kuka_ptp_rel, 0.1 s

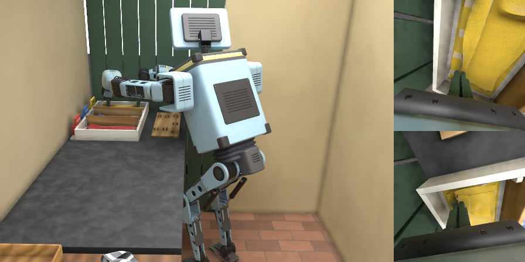R joints 114 -11 -85 45 73 -78 6, 637 96 857, 24 9 -97, -76 63 -13, 2. L joints 113 21 -82 44 -103 69 -104, 756 240 857, 34 -6 -94, -73 61 -30, 2. Torso joints 367. Base. Camera -1315 1280 1569, 71 -61 -36, -64 -76 3

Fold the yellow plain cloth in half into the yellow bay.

R: PTP_REL {A1 -0.08, A2 -0.23, A3 -0.66, A4 -0.21, A5 -0.82, A6 0.20, A7 0.51}
R: GRIP(2.3)
L: PTP_REL {A1 -0.39, A2 -0.01, A3 0.30, A4 -0.25, A5 0.26, A6 -0.68, A7 -0.37}
L: GRIP(3.0)
